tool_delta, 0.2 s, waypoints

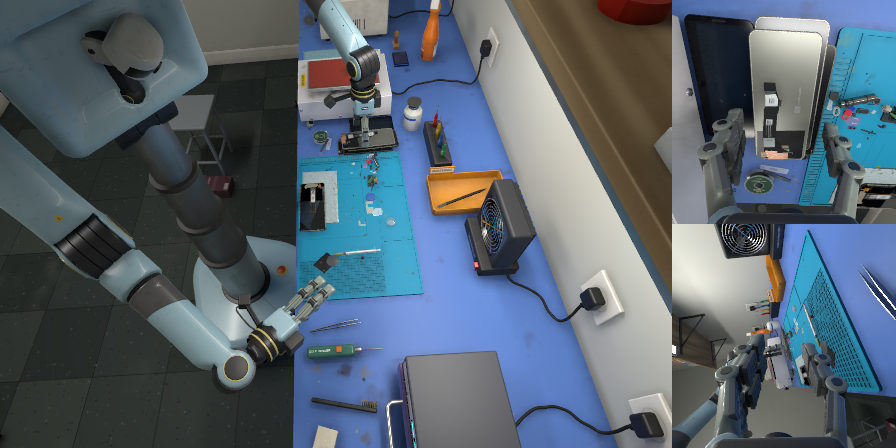R -75 739 297, 64 26 72, -23 96 -15, 41. L 28 816 824, -1 100 -3, 10 -3 -100, 80. Camera 853, -5 85 53, 100 6 0

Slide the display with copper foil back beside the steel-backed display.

R500500500 L501509469500500500500
